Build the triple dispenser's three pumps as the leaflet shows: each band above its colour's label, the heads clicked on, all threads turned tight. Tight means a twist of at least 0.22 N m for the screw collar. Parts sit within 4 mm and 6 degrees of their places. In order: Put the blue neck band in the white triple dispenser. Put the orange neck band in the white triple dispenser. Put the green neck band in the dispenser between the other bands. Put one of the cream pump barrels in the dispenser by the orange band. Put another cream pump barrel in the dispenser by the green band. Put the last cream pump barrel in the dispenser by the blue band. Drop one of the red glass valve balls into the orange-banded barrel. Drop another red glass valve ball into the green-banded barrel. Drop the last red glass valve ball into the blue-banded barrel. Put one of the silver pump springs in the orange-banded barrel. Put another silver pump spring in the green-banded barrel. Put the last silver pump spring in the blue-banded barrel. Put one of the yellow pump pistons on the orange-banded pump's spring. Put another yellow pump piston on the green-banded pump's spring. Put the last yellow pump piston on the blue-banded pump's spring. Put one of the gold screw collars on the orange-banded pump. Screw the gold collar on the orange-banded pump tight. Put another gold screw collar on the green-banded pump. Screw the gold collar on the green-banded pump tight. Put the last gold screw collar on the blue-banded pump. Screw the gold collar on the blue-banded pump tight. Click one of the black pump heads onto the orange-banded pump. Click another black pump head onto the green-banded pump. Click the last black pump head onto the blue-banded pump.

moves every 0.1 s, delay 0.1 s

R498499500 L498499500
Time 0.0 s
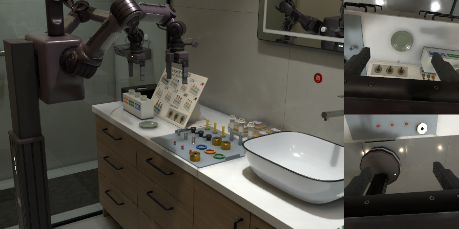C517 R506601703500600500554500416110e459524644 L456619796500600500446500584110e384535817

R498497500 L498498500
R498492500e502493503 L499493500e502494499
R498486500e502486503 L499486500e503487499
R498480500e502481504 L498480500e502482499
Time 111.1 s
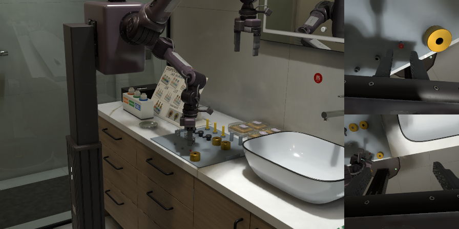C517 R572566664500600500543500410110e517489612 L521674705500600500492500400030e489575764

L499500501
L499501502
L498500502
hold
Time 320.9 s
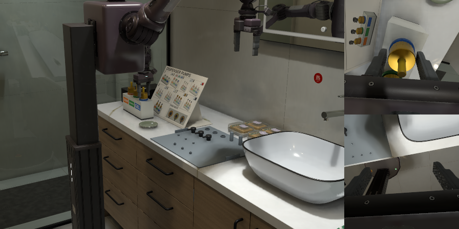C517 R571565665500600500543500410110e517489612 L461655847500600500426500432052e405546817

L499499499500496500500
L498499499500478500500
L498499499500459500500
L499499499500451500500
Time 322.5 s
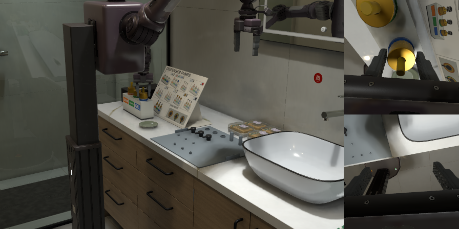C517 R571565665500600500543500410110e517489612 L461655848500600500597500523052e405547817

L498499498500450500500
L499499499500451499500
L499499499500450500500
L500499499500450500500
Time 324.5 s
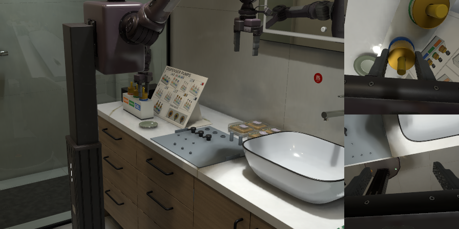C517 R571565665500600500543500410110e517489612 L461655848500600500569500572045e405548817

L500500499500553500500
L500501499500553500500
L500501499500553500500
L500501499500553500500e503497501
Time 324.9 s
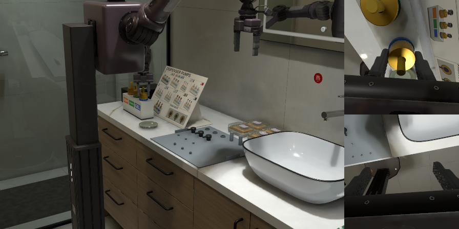C517 R571565665500600500543500410110e518488612 L461655847500600500599500489045e405548817

L500501499500553500500
L501501499500553500500
L501501499500549500500
L501501499500531499500
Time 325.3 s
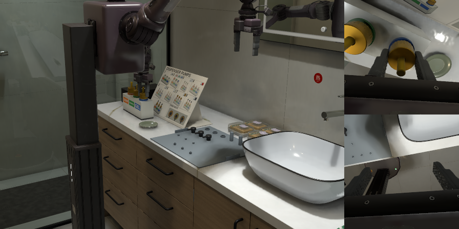C517 R571565665500600500543500410110e518489612 L461655848500600500564500423046e406547817

L500501498500512499500
hold
hold
L499500498500501500512
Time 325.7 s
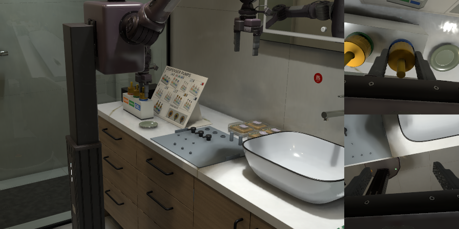C517 R571565665500600500543500410110e517488612 L461656848500600500556500417045e405547817

hold
hold
hold
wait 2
L499493498
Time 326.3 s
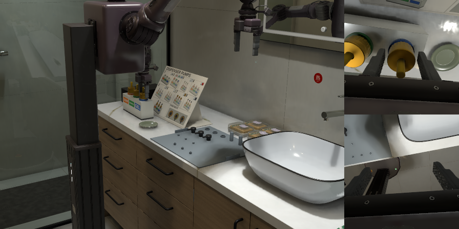C517 R571565665500600500543500410110e517488612 L461656848500600500555500416057e405547817

L499482498
L500470499
L500461498
L504465492500500500487
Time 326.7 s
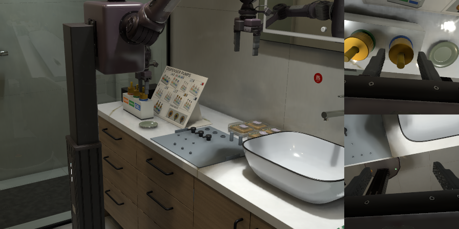C517 R571565665500600500543500410110e517488612 L461649848500600500555500416057e402545816

L511479483
L520493473
L529502463
L533507456
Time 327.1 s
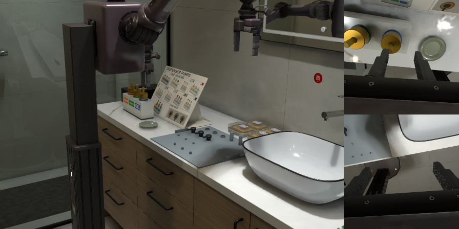C517 R571565665500600500543500410110e517488612 L466639841501600500555500417044e401544816

L533508454500499500500
L533508455e530508506
L533508455e535506506
L533508455500500500500e539509504
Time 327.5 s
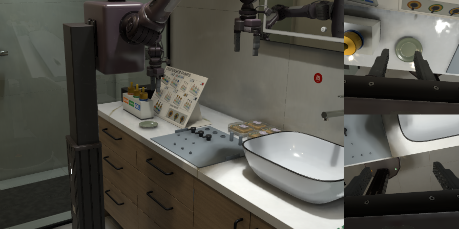C517 R572565665500600500543500410110e517488612 L483643819500600500556500417044e415548819

L534507456
L534508457
L535510458500499500500
L537510460
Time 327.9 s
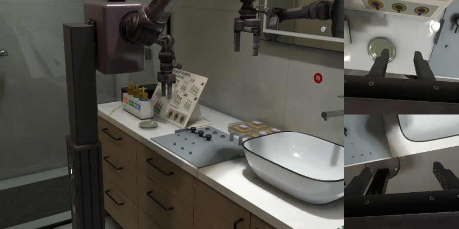C517 R572565665500600500543500410110e517488612 L496646802500600500556500417044e429552819

L539510463
L539516468
L537525474
L532534478500499499500
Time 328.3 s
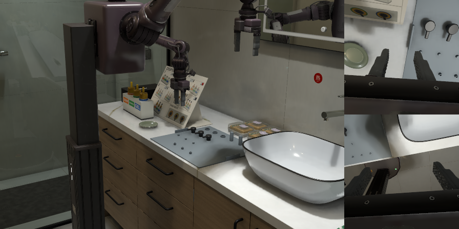C517 R572565665500600500543500410110e517488612 L515654784500600500557500418044e454561811

L528539481
L522536486
L515528491
L507517495
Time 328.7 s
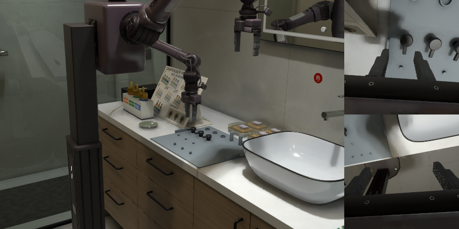C517 R572566664500600500543500410110e517488611 L526668777500600500557500418044e464568803

hold
L499500500
L499499501500500500500
hold
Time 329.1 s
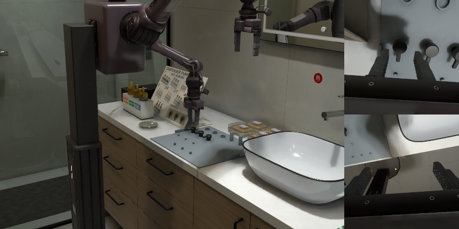C517 R572565664500600500543500410110e517488611 L529673776500600500557500418044e466570800

hold
hold
L498499500
L497499501e503497500
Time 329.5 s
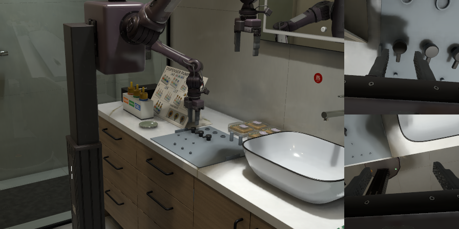C517 R572566664500600500543500410110e517488612 L529673776500600500557500418044e467570800

hold
hold
hold
hold
L499508501
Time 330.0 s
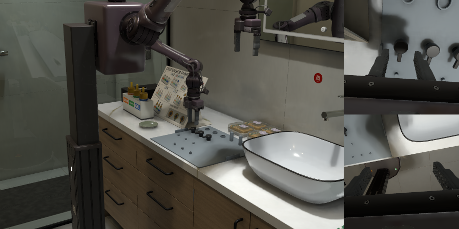C517 R572565664500600500543500410110e517489612 L528673776500600500557500418044e467569800

L500516502
L499519502
L499517501500500500476
L499512500
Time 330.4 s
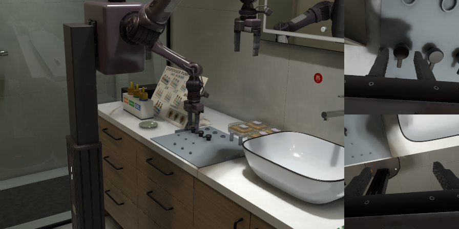C517 R572565664500600500543500410110e517489612 L528680777500600500557500418044e468573797

L499508500
hold
L498500500
hold
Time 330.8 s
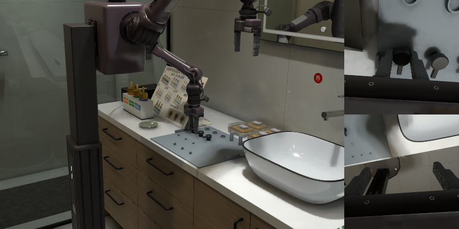C517 R572565664500600500543500410110e517489612 L529683777500600500557500418029e469574796

hold
hold
hold
L499489500
L499476500
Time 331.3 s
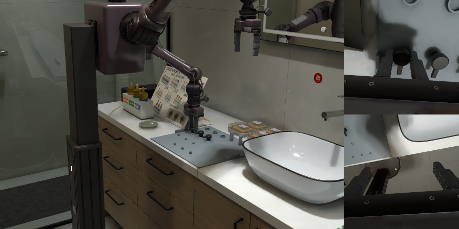C517 R572566664500600500543500410110e517489612 L529681777500600500557500418029e468573797

L498463501
L495454503
L489452510
L482457519
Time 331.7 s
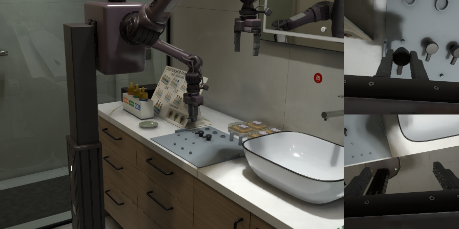C517 R572566664500600500543500410110e517489612 L528665778501600500557500418029e465567802

L474468528
L468478535500501500500
L465485538
L465487538
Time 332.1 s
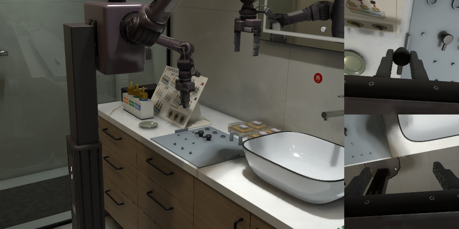C517 R572565665500600500543500410110e517489612 L514652794501600500557500417029e447557814

L465488538
L465488538e465484509
L465488537e467486506
L465488538
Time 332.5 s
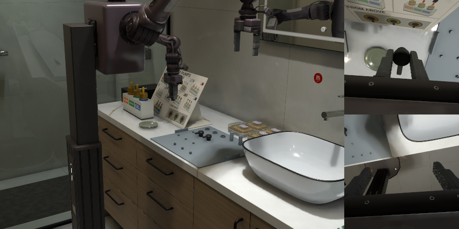C517 R572565665500600500543500410110e517488612 L499646811501600500556500417029e430551819

L464488538500501500500
L465488538
L466488538
L466487538
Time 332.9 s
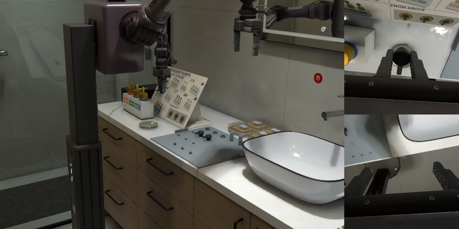C517 R571565665500600500543500410110e517489612 L486642826501600500556500417029e418548819

L465487537
L465488537
L465488537
L466488537500501501500
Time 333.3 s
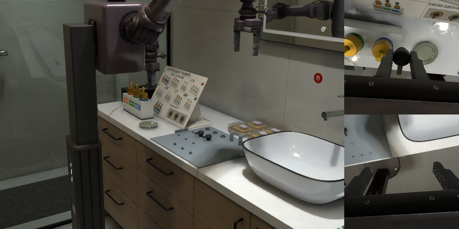C517 R571565665500600500543500410110e517488612 L469636846501600500556500417029e404544817

L466489538
L465491538
L465495537
L465499537
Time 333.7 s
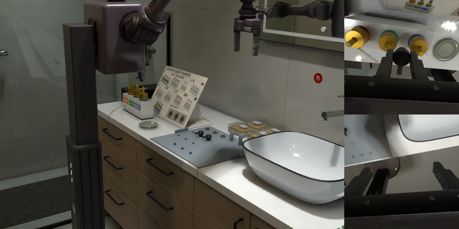C517 R571565665500600500543500410110e517488612 L454633863500600499555500416029e401543816

L465503537
L468505534501501500500
L476505526
L483504517
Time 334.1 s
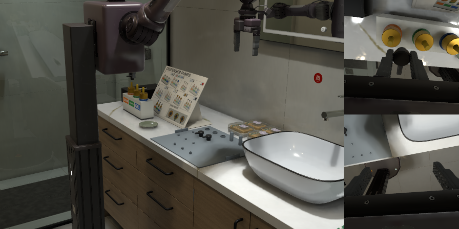C517 R571565665500600500543500410110e517489612 L440635879500600500554500416029e405545817

L492501507
L497499501
hold
hold
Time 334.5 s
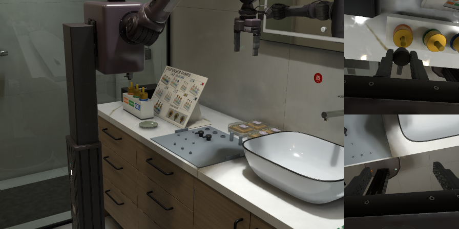C517 R572565665500600500543500410110e517489612 L438636881500600500554500416029e407545817

hold
hold
L500499497
L501498496
hold
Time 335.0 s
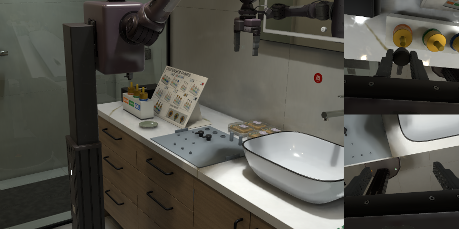C517 R571565665500600500543500410110e517489612 L439636881500600500554500416029e406545817

hold
L499499499
hold
L502502500
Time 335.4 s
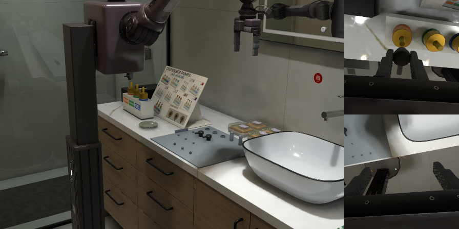C517 R571565665500600500543500410110e517489612 L439636881500600500554500416029e407545817

L506506502
L507508503e517503503
L503509501e512502502
L501506499
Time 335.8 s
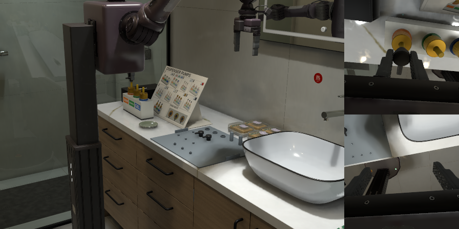C517 R571565665500600500543500410110e517489612 L441639882500600500554500416029e411546818

hold
L499501498
hold
hold
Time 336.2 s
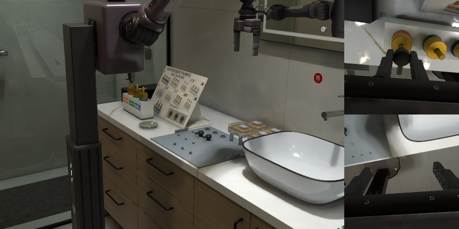C517 R571565665500600500543500410110e517489612 L441640882500600500554500416029e411547818

L499505498
L498510498
L498514499
L498515499
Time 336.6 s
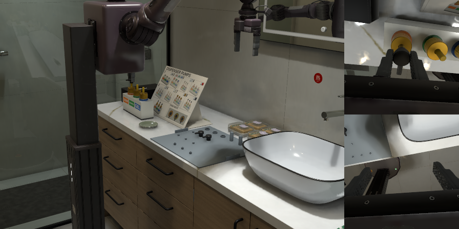C517 R571565664500600500543500410110e518488612 L441642882500600501554500416029e412547818

L498515498
hold
hold
L498511499499500500500
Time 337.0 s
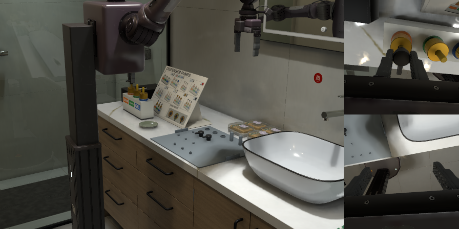C517 R572566664500600500543500410110e518489612 L441643882500600501555501416029e413548818

hold
hold
L498504500
L498498500
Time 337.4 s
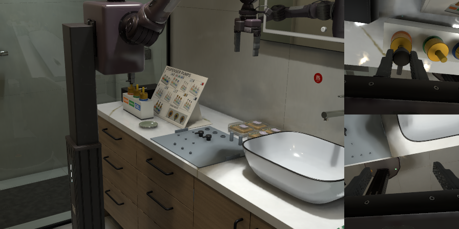C517 R572566664500600500543500410110e518489612 L441643882501600501555501416029e412548818

L498496499
hold
hold
hold
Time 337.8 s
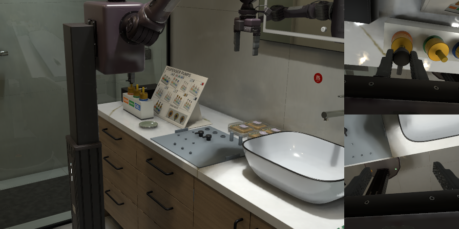C517 R571565665500600500543500410110e517489612 L441642882501600500555500416029e411547818

hold
hold
L499495499
L499491498
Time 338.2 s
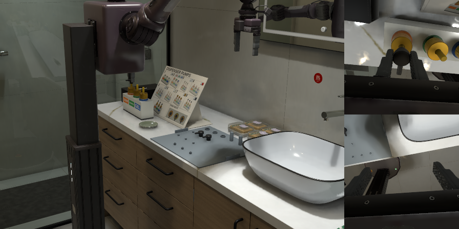C517 R571565665500600500543500410110e517489612 L441642882501600500555500416029e411547818

L499492498
hold
hold
L500501498
L500505498
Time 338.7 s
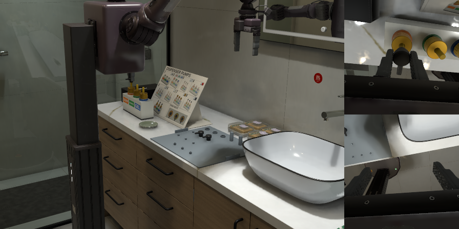C517 R571565665500600500543500410110e517489612 L441640882501600500555500416029e410547818

L499508498
L499508499
hold
L500501498500500500514
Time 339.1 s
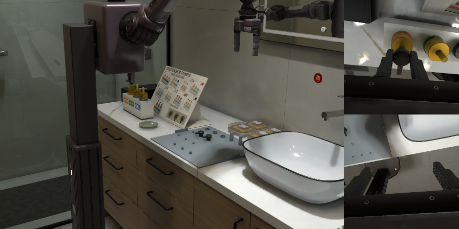C517 R571565665500600500543500410110e517489612 L441643882501600500555500416029e412548818

hold
hold
hold
hold
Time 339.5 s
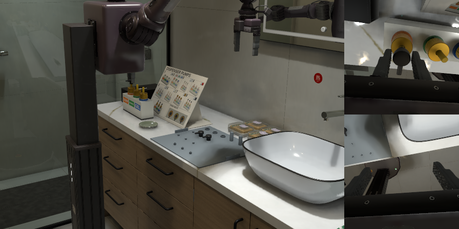C517 R571565665500600500543500410110e517489612 L441643882501600500555500416043e412548818

hold
L499495498
L499487498
L500479497500500500506
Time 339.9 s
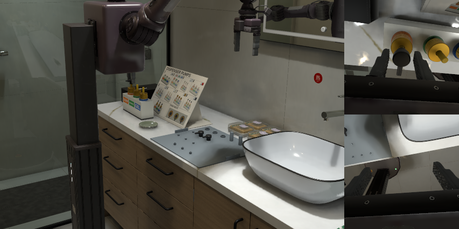C517 R571565665500600500543500410110e517489612 L441643882501600500555500416043e412548818

L505478491
L512482483
L521492472
L529501464
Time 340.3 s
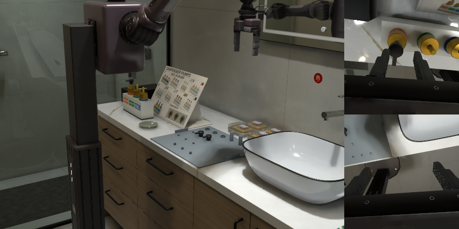C517 R571565665500600500543500410110e517489612 L444634877501600500555500416047e405544817

L532506459
L533507458500499500500
L533507457
L533507457
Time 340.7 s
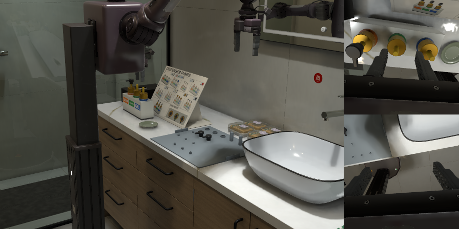C517 R572565665500600500543500410110e517489612 L459637860500600501555500417049e403544817

L533507457
L534506458
L534506458e520503505
L533507458e524503505
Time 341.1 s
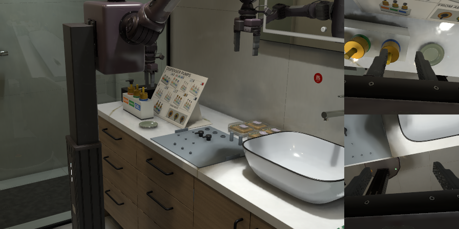C517 R571565665500600500543500410110e517488612 L474641841500600500555500417049e409546818

L533506458500499500500
L533506457
L533506458
L532507458
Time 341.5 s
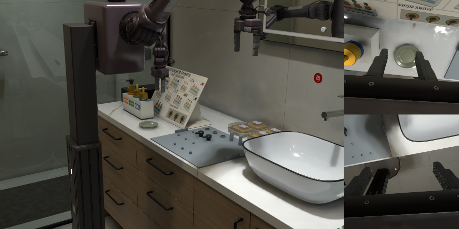C517 R572565665500600500543500410110e517489612 L489644823500600500556500417049e421549819

L533507458
L534506458
L533506458
L532507458e542508491
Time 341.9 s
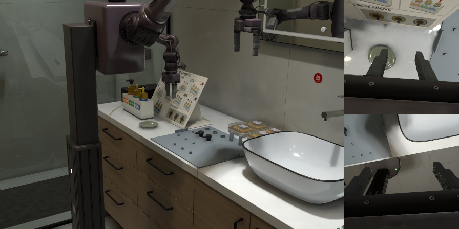C517 R572565665500600500543500410110e517489612 L504647804500600500556500417049e438554817

L533507458
L533506459500499500500
L532509458e545504481
L532513460e545504477
